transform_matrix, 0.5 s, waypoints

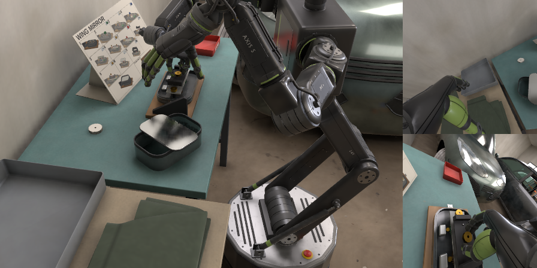R 440 -221 917, -1 0 -100, -79 -61 1, 29, tips 15 25 124, 24 69 125, 6 69 126, -10 40 66, -21 39 59. L 459 383 1272, 0 0 -100, -100 0 0, 96, tips 15 12 123, 21 -106 124, 4 -106 125, -13 -107 122, -28 -104 102. Base. Camera 467 1227 1791, -7 -77 -63, -100 8 1
right matrix: 0.613 -0.790 -0.010 0.440 -0.790 -0.613 0.000 -0.221 -0.007 0.008 -1.000 0.917; gripper: 0.029; thumb: 0.015 0.025 0.124; index: 0.024 0.069 0.125; middle: 0.006 0.069 0.126; ring: -0.010 0.040 0.066; little: -0.021 0.039 0.059
left matrix: 0.000 -1.000 -0.002 0.459 -1.000 0.000 -0.001 0.383 0.001 0.002 -1.000 1.272; gripper: 0.096; thumb: 0.015 0.012 0.123; index: 0.021 -0.106 0.124; middle: 0.004 -0.106 0.125; ring: -0.013 -0.107 0.122; little: -0.028 -0.104 0.102
base: 0.000 0.000 0.000

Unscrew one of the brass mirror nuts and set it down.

right matrix: -0.432 -0.902 -0.008 0.440 -0.902 0.432 0.003 -0.222 0.000 0.008 -1.000 0.916; thumb: 0.015 0.024 0.124; index: 0.024 0.068 0.125; ring: -0.010 0.041 0.065
left matrix: 0.000 -1.000 -0.001 0.459 -1.000 0.000 -0.001 0.383 0.001 0.001 -1.000 1.272
